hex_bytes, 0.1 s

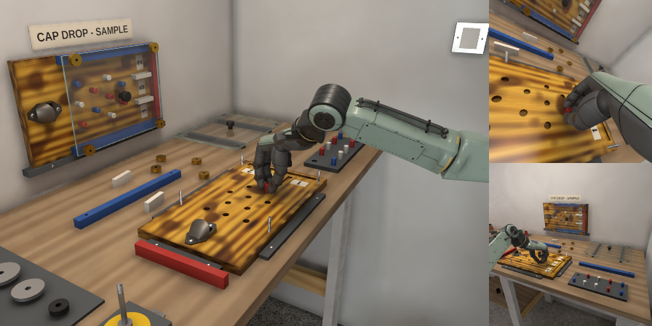R 59 416 863, -11 99 6, -48 -10 87, 5, tips 19 45 148, 31 73 150, 8 67 149, -14 51 67. Base. Camera 455, 0 39 92, 100 0 0

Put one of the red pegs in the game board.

80680B79B800800800CD98007C47FE7FE82E7FA8008417FF8007ED82D800800800
